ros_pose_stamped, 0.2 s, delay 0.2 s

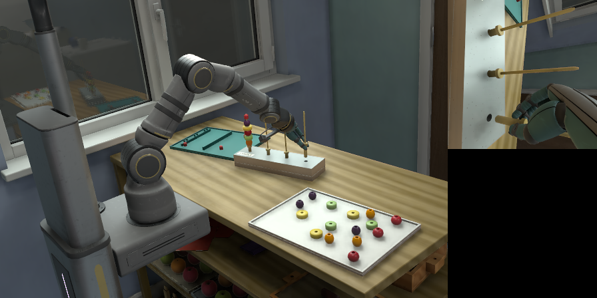R 629 -20 102, 37 -40 -84, 74 68 0, 5, tips 12 30 105, 20 49 105, 5 47 106. Base. Camera -477 -1148 746, 53 76 -37, 79 -61 -12
pose: {position: {x: 0.6285, y: -0.0201, z: 0.1018}, orientation: {x: 0.386, y: 0.878, z: -0.114, w: 0.259}}
gripper: {position: 0.0054}
thumb: {thumb_x: 0.0122, thumb_y: 0.0299, thumb_z: 0.1046}
index: {index_x: 0.0196, index_y: 0.0485, index_z: 0.1050}
middle: {middle_x: 0.0053, middle_y: 0.0472, middle_z: 0.1056}
base: {forward: 0.0000, left: 0.0000, turn_left: 0.000}

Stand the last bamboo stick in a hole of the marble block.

pose: {position: {x: 0.6278, y: -0.0190, z: 0.0916}, orientation: {x: 0.380, y: 0.876, z: -0.134, w: 0.265}}
gripper: {position: 0.0000}
thumb: {thumb_x: 0.0118, thumb_y: 0.0360, thumb_z: 0.1028}
index: {index_x: 0.0192, index_y: 0.0463, index_z: 0.1043}
middle: {middle_x: 0.0051, middle_y: 0.0434, middle_z: 0.1038}
base: {forward: 0.0000, left: -0.0001, turn_left: 0.000}
